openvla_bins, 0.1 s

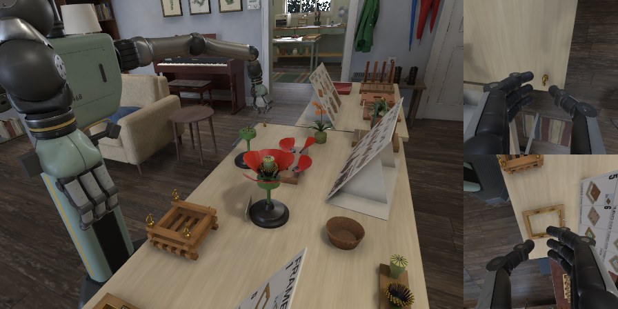R -246 95 462, 7 88 47, 85 19 -48, 20, tips 0 -20 145, 23 18 147, 0 18 146, -23 18 147. L 171 -244 1484, 24 90 37, -84 0 54, 26, tips 0 22 145, 23 -21 146, 0 -21 146, -23 -21 146. Base. Camera 607, -7 -88 -48

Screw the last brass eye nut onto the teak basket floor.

128 128 128 128 128 128 41 128 128 128 128 128 128 128 128 128 128 128 128 130 132 132 128 124 125 53 128 128 128 128 128 128 128 128 128 128 128 128 128 128 128
